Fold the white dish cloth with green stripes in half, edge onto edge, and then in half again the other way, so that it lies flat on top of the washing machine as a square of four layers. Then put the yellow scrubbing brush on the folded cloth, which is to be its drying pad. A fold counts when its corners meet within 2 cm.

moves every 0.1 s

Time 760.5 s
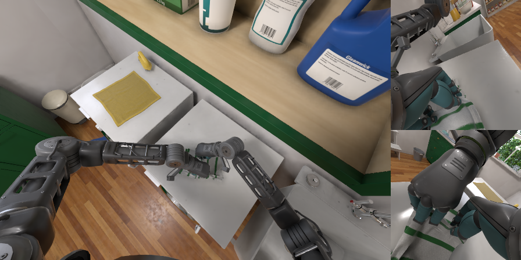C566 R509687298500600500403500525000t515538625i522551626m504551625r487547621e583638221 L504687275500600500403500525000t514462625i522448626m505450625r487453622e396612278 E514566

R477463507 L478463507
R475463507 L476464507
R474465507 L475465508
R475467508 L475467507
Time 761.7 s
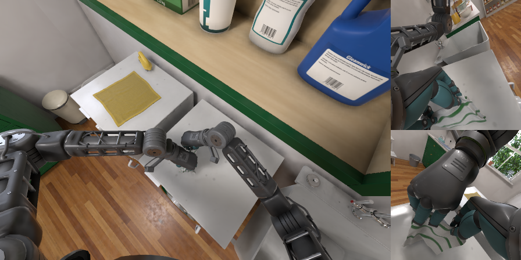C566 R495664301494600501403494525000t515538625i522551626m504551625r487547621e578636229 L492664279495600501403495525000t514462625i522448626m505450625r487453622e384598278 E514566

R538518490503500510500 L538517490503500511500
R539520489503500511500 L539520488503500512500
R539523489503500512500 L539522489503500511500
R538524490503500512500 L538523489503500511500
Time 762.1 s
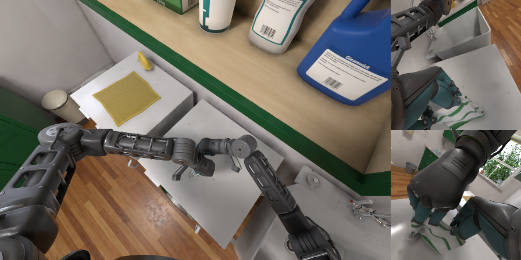C566 R511672297478597505406478524000t515538625i522551626m504551625r487547621e589638214 L507672275479598505406478525000t514462625i522448626m505450625r487453622e407608286 E514566

R537526490503500512500e512502467 L537525489503500512500
R537527490503500512500 L536526490504500512500
R535529490503500511500 L535527490504500511500
R534529491503500511500 L534528490503500511500
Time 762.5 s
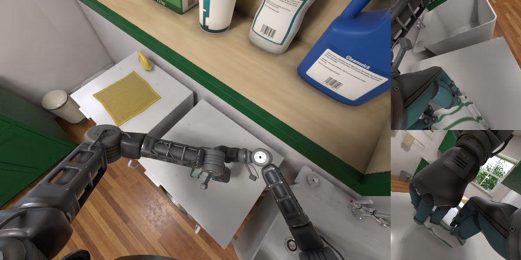C566 R526683293462592510411460523000t515538625i522551626m504551625r487547621e593638202 L522683271462592510411461523000t514462625i522449626m505450625r487453622e432614288 E514566

R532530491503500511500 L532530491503500511500
R530530491503500510500 L531530492503500510500e554506485
R526527492503500509500 L527527493503500509500e547506482
R520522494502500507500 L521521495503500507500e535511478
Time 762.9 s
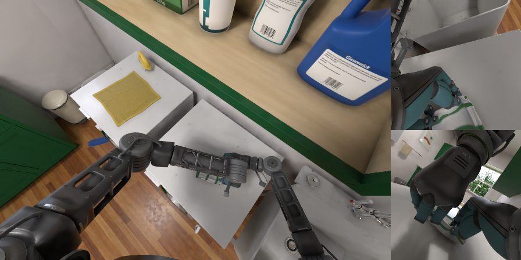C566 R537694290449585513418448521000t515538625i522551626m504551625r487547621e591640198 L533694268449585512417448522000t514462625i522449626m505450625r487453622e455617282 E514566

R513515496501500505500 L513514496502500504500e520512481
hold
hold
R499500501 L499500501500500500500
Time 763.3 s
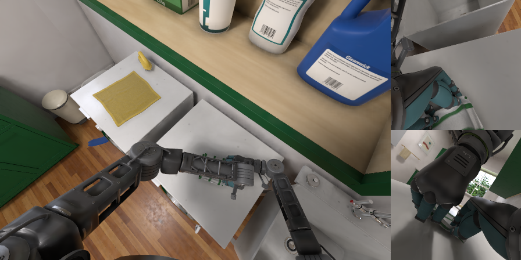C566 R541699289444582514421442521000t515538625i522551626m504551625r487547621e590640199 L537699267445582514420443521000t514462625i522449626m505450625r487453622e460620277 E514566

L500500500
hold
hold
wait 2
R500499500m500495498 L500499500t503480492i498512495
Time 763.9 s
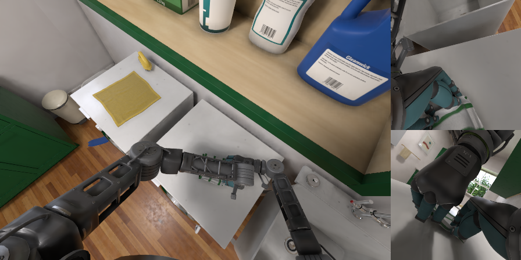C566 R541699289444582514421442521000t515538625i522551626m504551625r487547621e590640199 L537699267445582514421443521000t514462625i522449626m505450625r487453622e460620277 E514566

R500498500t501509496i499497498m500502499r499507501 Lt502489496i499504498m499498499r499493501e498505496
R500498500t500492499i499513500m500513500r499517502 L500498500t501507499i499487500m499484500r499481501
R500498500t500480500i500523500m500518500r500527501 L500498499t501520500i500479501m500480501r500473500e498506495
R500498500t500477501i499523500m500522501r500520500 L500497501t501524500i499476499m500478500r500480500e498504497
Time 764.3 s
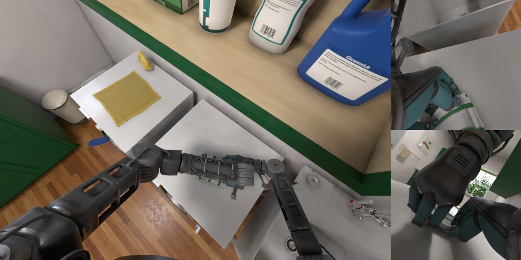C566 R541698289444582514421442521014t515533624i521561626m504562625r486562623e590640199 L537698267445582514420443521013t515466624i522439626m504438625r486437623e459622275 E514566

R502497500m500515500r501509498 L501497499t500517500i499484499m500486500r501491499
R510494497r501506499 L509494497i499493499r501494499
R519491495500501499500t500493500 L518489495500500499500t500501500
R525486496498503495500t500497500 L517483497499498494500
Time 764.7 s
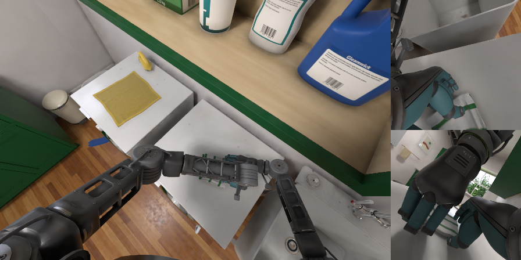C566 R545695288445582514421443521045t515517624i521577626m504576625r488575622e593639197 L541695266445582514420443521044t515483624i521423625m504424625r488424622e462622274 E514566

R525483498497505491500t501500500 L508478500498496489500
R520483501496507488500t500501500 L497477504497494486500
R517485501495509487500t500502500 L492476505497493484500
R518486502495510487500t500501500 L485478509497492484500
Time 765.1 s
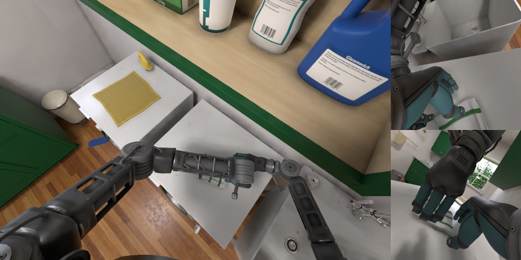C566 R554690288458590514416455530045t515516624i521577626m504577625r488576622e602634191 L543687266458591508411458517044t515483624i521423625m504424625r488423621e451623278 E514566

R518487502495510488500 L478480513498490485500
R518489503495511490500 L468485520499488487500
R519491502495512492500 L460490525500488489500
R518494501495512494500 L454494529501487491500e437494498
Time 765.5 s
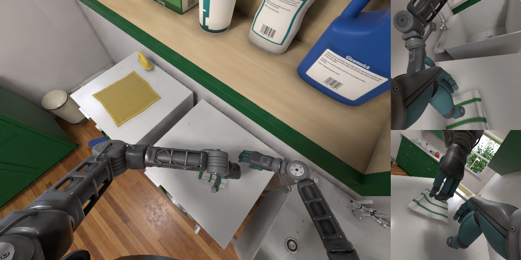C566 R564684289477597512417474548044t515517624i521577626m504577625r488576622e609628187 L531679274480598502402480501044t515483624i521423625m504424625r488423621e427624279 E514566

R518495501496511495500 L454495529502487492500e439491495
R517496502496511496500 L454495530502487492500
R518496501496512496500 L454495529501487492500
R518495501496512495500 L453496529501487492500
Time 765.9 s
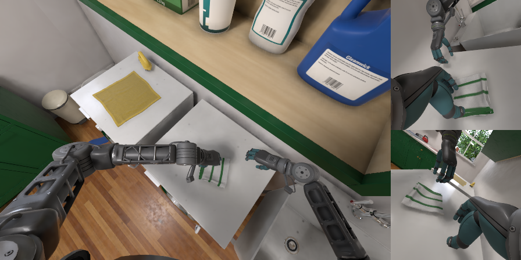C566 R570683289484598510423482562044t515517624i521577626m504577625r488576622e612624185 L514677285490600502402491484044t515483624i521423625m504424625r488423621e402620275 E514566

R518496501496511495500 L453496529502487493500
R517496502496511495500 L454495529502487493500
R517496502496511495500 L454495529502488492500
R518496502496511495500 L454496529501488492500
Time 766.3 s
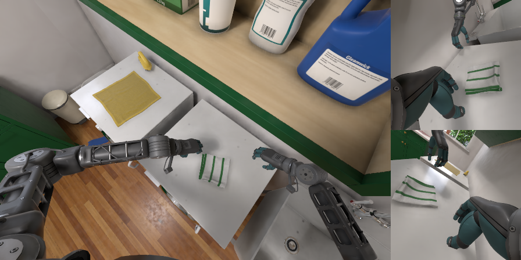C566 R579681290494600505435492576044t515517624i521577626m504577625r488576622e615621184 L492675298503600504407504463044t515483624i521423625m504424625r488423621e382611267 E514566

R517496502496511496500 L456496528501488493500
R515496501496510496500 L463496524501489494500
R512497501497507497500 L471497518501491495500
R507498501499504498500 L483499510501495497500
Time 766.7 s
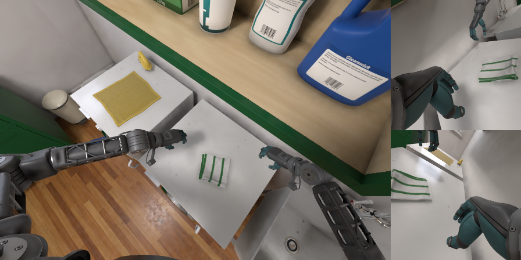C566 R586679290499600500446499584044t515517624i521577626m504577625r488576622e616620183 L476673308511599506415513449044t515483624i521423625m504424625r488423621e371602260 E514566

L494499504
hold
hold
hold
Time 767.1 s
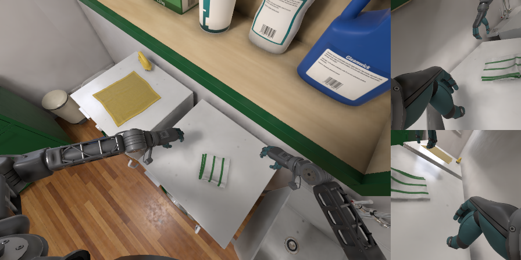C566 R586679291500600500448500585044t515517624i521577626m504577625r488576622e616620183 L475673309512599507416514448044t515483624i521423625m504424625r488423621e370601259 E514566

B502503499
B504508496
B507514494
B510520491
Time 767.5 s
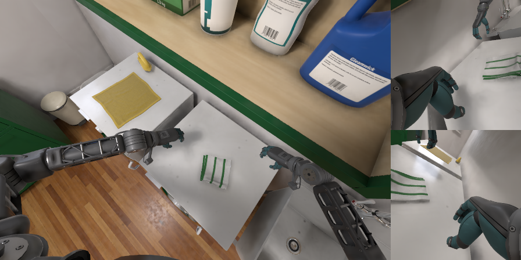C566 R586679291500600500447500585044t515517624i521577626m504577625r488576622e616620183 L475673309512599507416514448044t515483624i521423625m504424625r488423621e370601259 E514566

B513526488
B516531486
B519536484
B520542482
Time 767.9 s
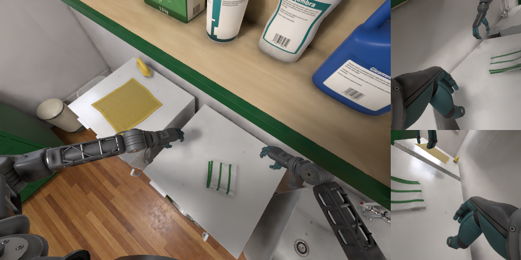C566 R586679291500600501447500585044t515517624i521577626m504577625r488576622e618620183 L475673309512599507416514448044t515483624i521423625m504424625r488423621e371601257 E514566

B521547479
B523551478
B524555476
B524559474
